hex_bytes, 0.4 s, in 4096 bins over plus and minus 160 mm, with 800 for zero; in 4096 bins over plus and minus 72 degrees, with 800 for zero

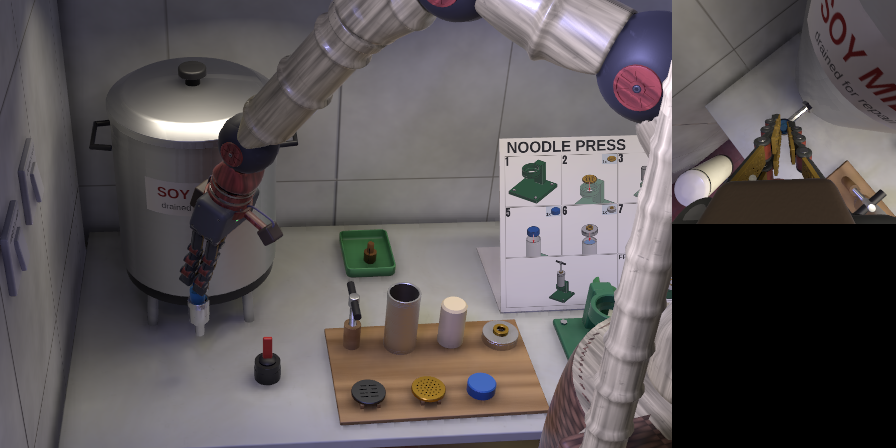R -166 1007 1291, -29 94 16, 51 1 86, 10. Camera 1199, 2 57 82, 100 -4 0

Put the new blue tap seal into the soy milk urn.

7D58028B78007FF800FFF
